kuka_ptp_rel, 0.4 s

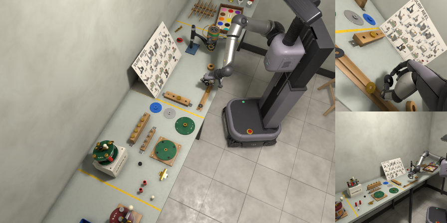R joints 117 -2 54 94 -98 -71 123, 497 77 74, 0 0 -100, 89 -46 0, 15, tips 14 19 91, 14 57 92, 5 38 53, -9 35 47. Torso joints 697. Base. Camera 797 1096 1515, -2 -50 -87, -100 4 0

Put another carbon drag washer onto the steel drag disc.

PTP_REL {A1 8.62, A2 11.39, A3 0.95, A4 8.26, A5 7.26, A6 -8.13, A7 3.39}
GRIP(0.1)
